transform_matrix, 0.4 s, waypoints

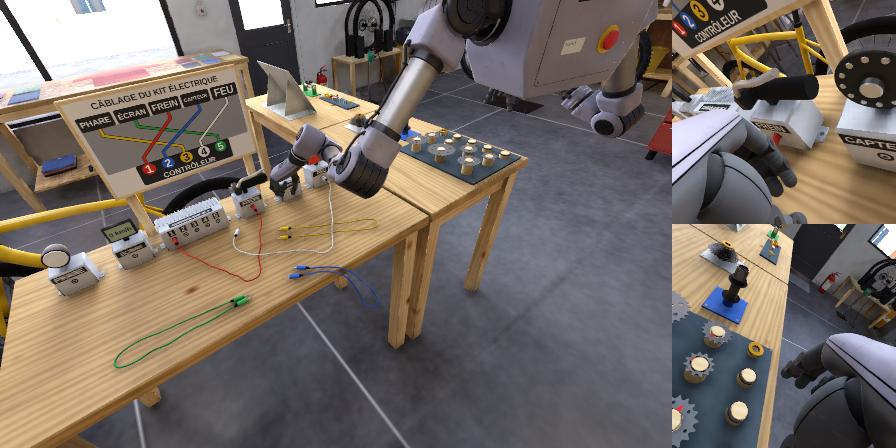R 400 -333 215, 0 2 -100, 100 0 0, 96, tips 15 -12 123, 26 105 124, 5 106 125, -16 106 122, -40 102 103. L 355 560 96, 2 -1 -100, -39 -92 0, 22, tips 15 -28 124, 22 -65 125, 5 -66 125, -11 -40 66, -27 -37 60. Base. Camera -556 675 672, 74 -23 -63, -35 -94 -7
right matrix: 0.003 1.000 -0.003 0.400 1.000 -0.003 0.023 -0.333 0.023 -0.003 -1.000 0.215; gripper: 0.096; thumb: 0.015 -0.012 0.123; index: 0.026 0.105 0.124; middle: 0.005 0.106 0.125; ring: -0.016 0.106 0.122; little: -0.040 0.102 0.103
left matrix: 0.920 -0.391 0.018 0.355 -0.391 -0.921 -0.012 0.560 0.021 0.004 -1.000 0.096; gripper: 0.022; thumb: 0.015 -0.028 0.124; index: 0.022 -0.065 0.125; middle: 0.005 -0.066 0.125; ring: -0.011 -0.040 0.066; little: -0.027 -0.037 0.060
base: 0.000 0.000 0.000

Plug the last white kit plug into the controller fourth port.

right matrix: 0.003 1.000 -0.003 0.400 1.000 -0.003 0.024 -0.330 0.024 -0.003 -1.000 0.214
left matrix: 0.920 -0.391 0.018 0.355 -0.391 -0.920 -0.011 0.563 0.021 0.003 -1.000 0.097; gripper: 0.023; index: 0.022 -0.066 0.125; middle: 0.005 -0.066 0.126; ring: -0.012 -0.040 0.066
base: -0.024 0.093 -0.001
